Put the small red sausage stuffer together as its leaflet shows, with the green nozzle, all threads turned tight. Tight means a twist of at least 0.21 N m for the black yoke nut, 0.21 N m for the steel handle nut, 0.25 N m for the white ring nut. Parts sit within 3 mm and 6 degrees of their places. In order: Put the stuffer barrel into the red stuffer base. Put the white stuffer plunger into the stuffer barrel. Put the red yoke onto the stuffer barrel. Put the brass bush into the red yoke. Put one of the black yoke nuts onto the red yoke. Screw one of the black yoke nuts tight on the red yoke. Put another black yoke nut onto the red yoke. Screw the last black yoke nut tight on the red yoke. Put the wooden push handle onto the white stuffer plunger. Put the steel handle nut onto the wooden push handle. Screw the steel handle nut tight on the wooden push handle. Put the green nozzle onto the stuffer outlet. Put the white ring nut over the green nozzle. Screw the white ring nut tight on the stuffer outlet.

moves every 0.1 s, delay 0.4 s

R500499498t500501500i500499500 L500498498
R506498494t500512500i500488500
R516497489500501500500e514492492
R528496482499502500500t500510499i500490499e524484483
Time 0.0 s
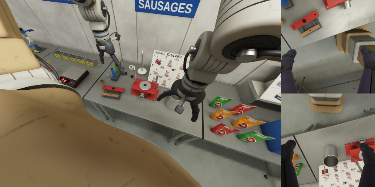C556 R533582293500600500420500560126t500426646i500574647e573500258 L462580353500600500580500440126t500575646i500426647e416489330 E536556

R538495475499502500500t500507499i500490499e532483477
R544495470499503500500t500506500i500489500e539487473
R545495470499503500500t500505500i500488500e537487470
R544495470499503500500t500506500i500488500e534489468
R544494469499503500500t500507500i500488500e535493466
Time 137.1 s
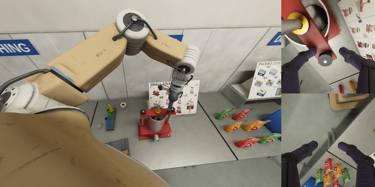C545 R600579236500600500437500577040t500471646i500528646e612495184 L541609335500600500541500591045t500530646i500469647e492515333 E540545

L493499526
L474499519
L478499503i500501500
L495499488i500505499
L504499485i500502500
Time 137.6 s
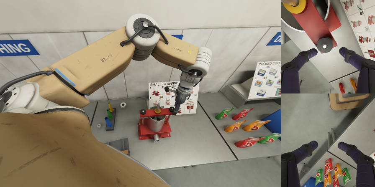C545 R600579236500600500437500577040t500471646i500528646e612495185 L549608334499600500541500591044t500531646i500470647e498517328 E540545

hold
hold
hold
hold
hold
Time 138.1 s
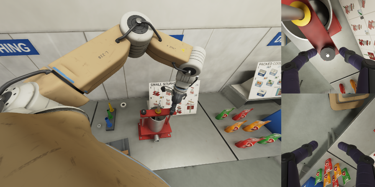C545 R601579236500600500437500577040t500471646i500528646e612495184 L545609333500600500541500591044t500530646i500470647e495516331 E540545

L498499499500497500500t500488500i500512500
L499499499500495500500
L499499499500494500500t500495500i500505500
L498499499500494500500t500494498i500509497
Lt500485493i500523490
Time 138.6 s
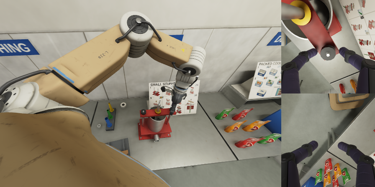C545 R600579236500600500437500577040t500471646i500528646e612495184 L545609333500600500541500591043t500530646i500471647e494516331 E540545

L498499500t500476488i500534482
Lt500476488i500534482e502497497
Lt500475489i500535482
hold
hold
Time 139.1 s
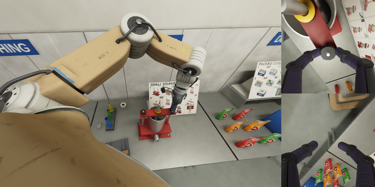C545 R600579236500600500437500577040t500471646i500528646e612495184 L545609333499600500533500594024t500521645i500480646e494517331 E540545

Lt500476489
hold
hold
L498497499
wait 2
L498497499500510500500
L498497499500521500500
L498497499500526500500
L498498499500526499500
L498498499500527499500
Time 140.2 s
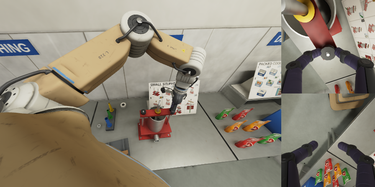C545 R600579236500600500437500577040t500471646i500528646e612495184 L545609333499600500533500594023t500520645i500480646e495516331 E540545

L498497499500527500500
L497497499500527500500
L498498499500527500500e501501499
L497498499500526500500
L497498499500527500500
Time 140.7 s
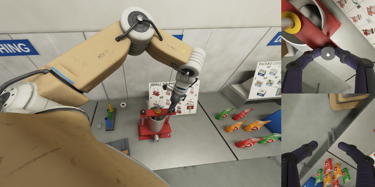C545 R600579235500600500437500577040t500471646i500528646e612495184 L545609333500600500568500573023t500520645i500480646e495514330 E540545

L497497499500527500500e501502500
L497497498500527500500
L497498498499527500500
L497498498500527500500e502502499
L497498498500527500500
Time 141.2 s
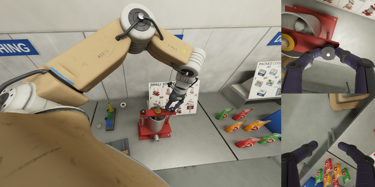C545 R600579235500600500437500577040t500471646i500528646e612495184 L545609333500600500594500534023t500520645i500481646e495512329 E540545

L496498498500527500500e502503500
L496498499500527500500e502503500
L496498499500526500500
L496498499499521500500
L496498500500514501500
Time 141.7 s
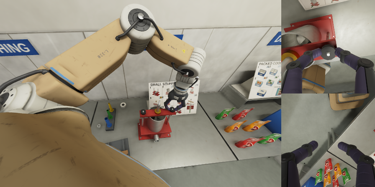C545 R600579235500600500437500577040t500471646i500528646e612495183 L545609333500600501599500487023t500520645i500481646e495513329 E540545

L496498500500510501500
L496498500500510500500
L498499500500497500500
hold
hold
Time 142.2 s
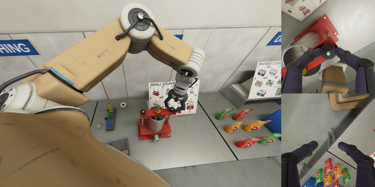C545 R600579236500600500437500577040t500471646i500528646e612495184 L545609332500600500587500451023t500521645i500481646e495512329 E540545

hold
hold
Lt500487495i500519493
Lt500501500i500501500
Lt500502500i500498500
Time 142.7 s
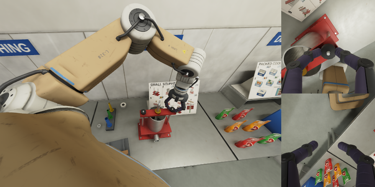C545 R600579236500600500437500577040t500471646i500528646e612495184 L546609333500600500587500451023t500520645i500481646e495513329 E540545

Lt500504500i500496500
L498499499t500507500i500492500
Lt500508500i500492500
Lt500504500
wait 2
L498498500
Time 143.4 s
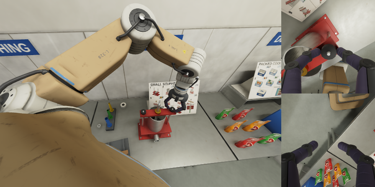C545 R600579236500600500437500577040t500471646i500528646e612495184 L546609333500600500587501451034t500526646i500476646e495513329 E540545

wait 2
L498492499
L498480500
L491472504500494499500
L479472510499485498500
L465482516499477499500
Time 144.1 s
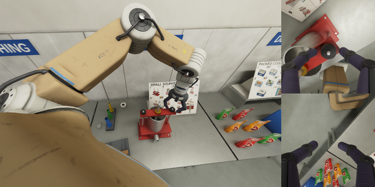C545 R600579236500600500437500577040t500471646i500528646e612495184 L546609333500600500587501451043t500530646i500470646e495512329 E540545

L454496519499474499500
L447509518499473499500
L445516514499474500500
L446520509500476501500
L448523505500477501500
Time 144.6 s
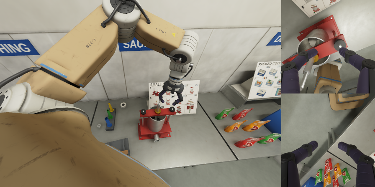C545 R600579236500600500437500577040t500471646i500528646e612495184 L536598338502600500596498472043t500530646i500470646e486505334 E540545

L449527500499476500500
L451531495499476500500e462528515
L454534490499476500500e466530512
L457536485500476501500e470536510
L460537480500476501500
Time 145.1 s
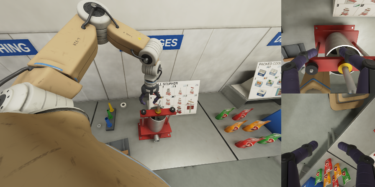C545 R601579236500600500437500577040t500471646i500528646e612495184 L510608343502600500599498516043t500530646i500470646e463510346 E540545

L462538476499476501500e476537504
L464538474499476500500e477537502
L466537473500476500500
L466538472500476501500e481536498
L467537471500476501500e482537495
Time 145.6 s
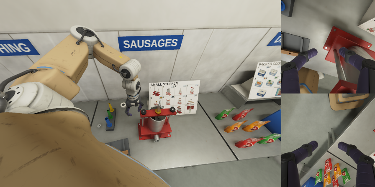C545 R601579236500600500437500577040t500471646i500528646e613495184 L488627337502600500583498556043t500530646i500470646e446526352 E540545

L469536471500477501500
L473531474500480500500
L478525478500484500500
L483518483500488500500e487519492
L490510489500492500500e490514493
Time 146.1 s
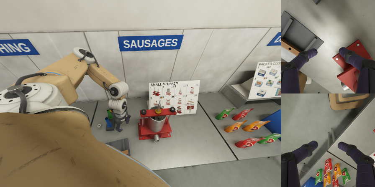C545 R601579236500600500437500577040t500471646i500528646e613495184 L471646324501600500552500585043t500530646i500470646e435545352 E540545

L495504495
hold
hold
hold
hold
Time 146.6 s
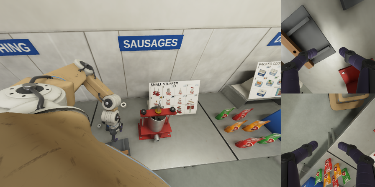C545 R601579236500600500437500577040t500471646i500528646e613495184 L462657315500600500531500595043t500530646i500470646e429556348 E540545

L500499499
L501500499
L502500499
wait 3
B501499503
B503495512
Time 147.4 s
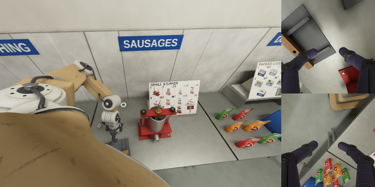C545 R601579236500600500437500577040t500471646i500528646e613495184 L463657315500600500531500595043t500530646i500470646e429557348 E540545

B507490526
B511484541
B515479554
B518475565
B520472573
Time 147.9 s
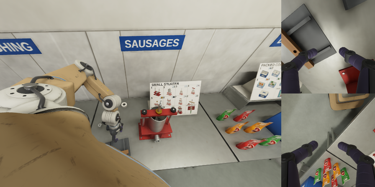C545 R601579236500600500437500577040t500471646i500528646e613495183 L463657315500600500531500595043t500530646i500470646e430557348 E540545

B522470578
B522470578
B522471576
B520473572
B517476562
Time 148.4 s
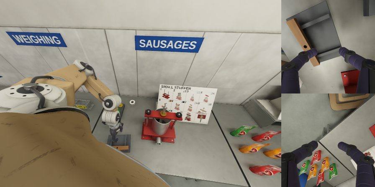C545 R601579236500600500437500577040t500471646i500528646e610495182 L463657316500600500531500595043t500530646i500470646e431557350 E540545

L498499499 B514480551
B511485538
B507491523
hold
hold
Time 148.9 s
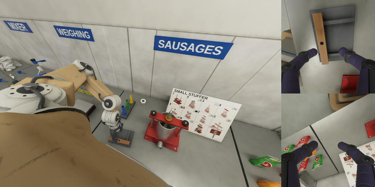C545 R601579236500600500437500577040t500471646i500528646e610495182 L463657315500600500531500595043t500530646i500470646e430557349 E540545

hold
hold
hold
L500507498t500497500i500503500
L500516497i500504500
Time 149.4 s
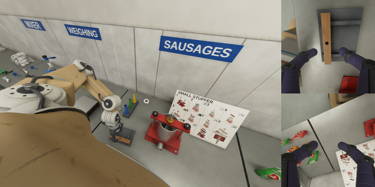C545 R601579236500600500437500577040t500471646i500528646e613495184 L463657315500600500531500595043t500530646i500470646e429557348 E540545

L499526497t500489498i500516496
L499530498500501500500t500497500i500505499
L499526498t500488497i500517495
L500517499t500504501i500494502
L500507500
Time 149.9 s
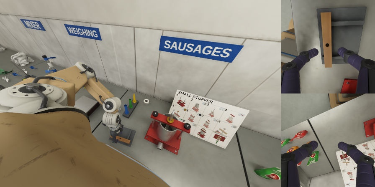C545 R601579236500600500437500577040t500471646i500528646e613495184 L463662315500600500531500595037t500527645i500474646e430559347 E540545

Lt500507502i500489503
L499499499t500502501i500495501
Li500499500
Lt500494500i500506500
Lt500488500i500512500
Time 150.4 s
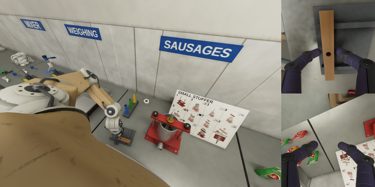C545 R601579236500600500437500577040t500471646i500528646e613495184 L463672315500600500532500595032t500525645i500477646e431566345 E540545

L501498500t500492500i500508500
Lt500495498i500507498
Lt500491496i500514494
Lt500486494i500521491
Lt500485494i500521491
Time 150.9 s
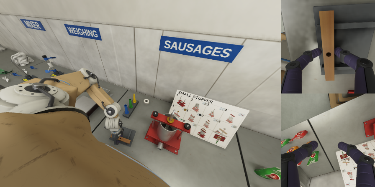C545 R601579236500600500437500577040t500471646i500528646e613495184 L463672315500600500532500595021t500518646i500481647e431566345 E540545

hold
hold
L500487499
L501473499
L507460501500501500500
L514454502500502500500e516475512
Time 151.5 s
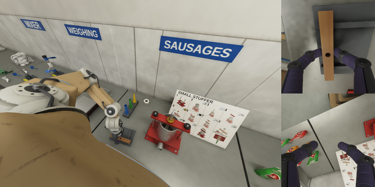C545 R601579236500600500437500577040t500471646i500528646e613495184 L463672315500600500532500595017t500516645i500483646e431566345 E540545

L522451503500503501500
L529453504500503501500
L533456504500503501500
L535457504
L536456502500502501500e543462505
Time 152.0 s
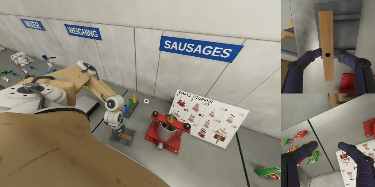C545 R601579236500600500437500577040t500471646i500528646e613495184 L467655315501600500534500594017t500516645i500483646e432558348 E540545

L536456500500502501500e543455502
L535456499500503501500e539452496
L534457497e532452492
L534456496500502501500
L534455495500502501500
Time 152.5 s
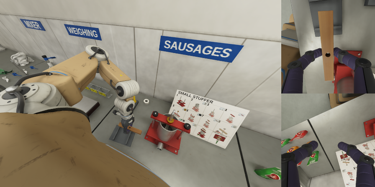C545 R601579236500600500437500577040t500471646i500528646e613495184 L485633317501600500538500593016t500516645i500483646e450543353 E540545

L535455494e521461485
L534456494500501500500e519459481
L535457494500502500500e518463480
L535459493e517472480
L538459493e520476479
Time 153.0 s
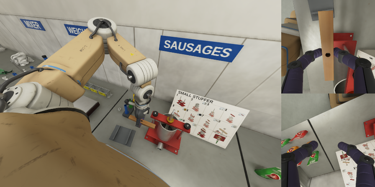C545 R601579236500600500437500577040t500471646i500528646e612495184 L502611316499600500541500591016t500516645i500483646e466520349 E540545

L538463492500501500500e521476475
L537469493e521476472
L534476495500501499500e520483474
L527482497500501499500
L519488498
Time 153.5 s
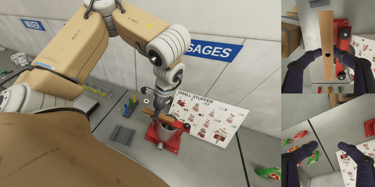C545 R601579236500600500437500577040t500471646i500528646e612495184 L521590312499600500543500590016t500516645i500483646e476503338 E540545

L509494500
hold
L498499500
hold
L499499501500500499500
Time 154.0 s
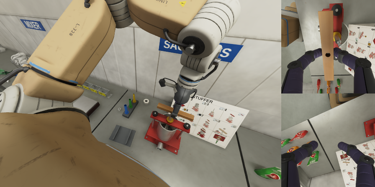C545 R601579236500600500437500577040t500471646i500528646e612495185 L536580310499600500544500590016t500516645i500483646e485495327 E540545

L501502511499500498500
L503505521499500497500
L503507519
L501508509
L499505502500500499500
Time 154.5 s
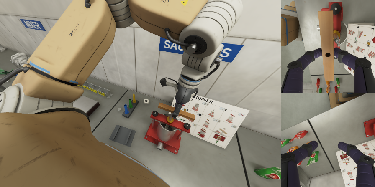C545 R601579236500600500437500577040t500471646i500528646e612495184 L536580311500600500544500590016t500516645i500483646e485495326 E540545

hold
hold
hold
hold
L499499500
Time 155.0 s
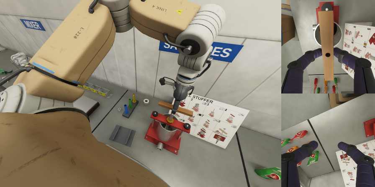C545 R601579236500600500437500577040t500471646i500528646e612495184 L538584317503600499544500590016t500516645i500483646e484498329 E540545

L499500500
L498502499
L498504499
L498504500
L498504500
L498504500
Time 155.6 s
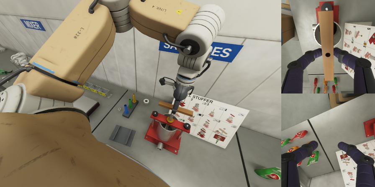C545 R601579236500600500437500577040t500471646i500528646e612495184 L538584317503600499544500590016t500516645i500483646e484498329 E540545

L498505499
L498505499
L498504500
L498504500
L498504500
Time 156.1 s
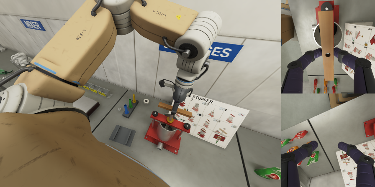C545 R601579236500600500437500577040t500471646i500528646e612495184 L538587317503600499544500590016t500516645i500483646e485499330 E540545

L498505500
L498504500
L498504500
L498504500
L498504499
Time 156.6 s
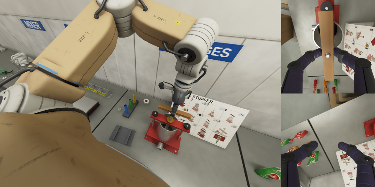C545 R601579236500600500437500577040t500471646i500528646e612495184 L538589317503600499544500590016t500516645i500483646e486501331 E540545

L498504499
L498504500
L498503500
hold
L498499500
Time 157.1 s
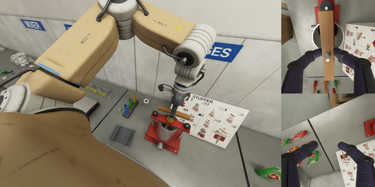C545 R601579236500600500437500577040t500471646i500528646e612495184 L538592317503600499544500590017t500516645i500483646e486503331 E540545

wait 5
Lt500490496i500514495
Lt500497499i500504499
Lt500501500i500499500
Lt500503500i500497500
Lt500506500i500495500
Lt500512500i500489500
Lt500509500i500491500
Li500495500
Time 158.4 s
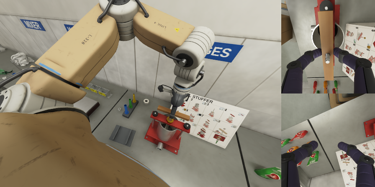C545 R601579236500600500437500577040t500471646i500528646e612495184 L538593317503600499544500590020t500518645i500481646e486503332 E540545

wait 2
Lt500500501
L499498500
L498495500
L498485499
L497474500500499500500
L494464503499495500500
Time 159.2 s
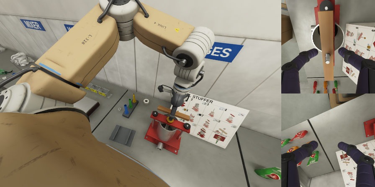C545 R601579236500600500437500577040t500471646i500528646e612495184 L538593317503600499544500590041t500529646i500472646e487504332 E540545

L489461506499490501500
L481472513499482501500e481485501
L474489520499476501500e476491507
L467502526498473501500e471499515
L463510530499472502500
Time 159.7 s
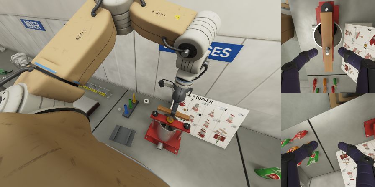C545 R601579236500600500437500577040t500471646i500528646e612495184 L537584317503600499542500591041t500529646i500472646e484499331 E540545

L460517531499473502500
L460521530499474502500
L461523529499474502500
L461526529500473503500
L463528528500475502500
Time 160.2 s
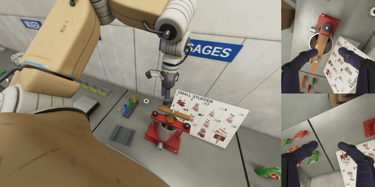C545 R601579236500600500437500577040t500471646i500528646e612495184 L525579328502600498502502600041t500529646i500472646e470495336 E540545

L464529527500475502500e474520512
L463530526500475502500e475518509
L463531525501475502500e476521508
L463532524501476502500e475526508
L463531524501476502500
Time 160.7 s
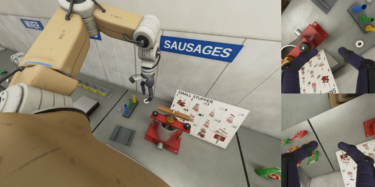C545 R601579236500600500437500577040t500471646i500528646e612495184 L506592344500600496457503590041t500529646i500472646e454506346 E540545

L463532524501476501500
L463533523502476501500
L465533521502477501500
L466534520502478501500
L467535520502479501500e482528500
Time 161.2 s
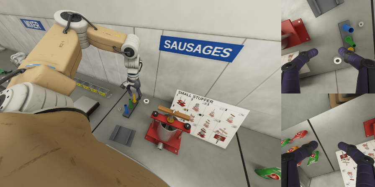C545 R601579236500600500437500577040t500471646i500528646e613495184 L488608357498600496423501564041t500529646i500472646e440517350 E540545

L467537520502479500500
L467539519502478500500
L471540516502479500500
L474542514503479499500
L476545512503478499500
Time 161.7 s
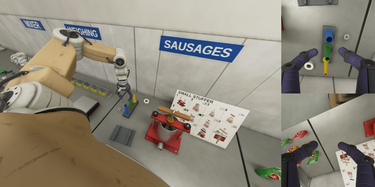C545 R601579236500600500437500577040t500471646i500528646e613495184 L470627369498600497404499528041t500529646i500472646e430530351 E540545

L481542510502480499500
L488536506501483499500
L493527503501487499500
L497518501502490499500
L498509500
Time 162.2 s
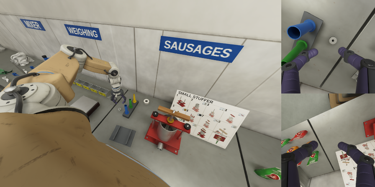C545 R601579236500600500437500577040t500471646i500528646e613495184 L455650378499600498401499489041t500529646i500472646e427543350 E540545

L500502499
hold
hold
hold
hold
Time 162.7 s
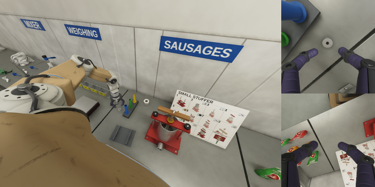C545 R601579236500600500437500577040t500471646i500528646e613495184 L451663381500600500405500468041t500529646i500472646e430552349 E540545

hold
L501497498
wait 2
L500501499
L500515498500502500500
L500529497500503500500
L500530497500503500500
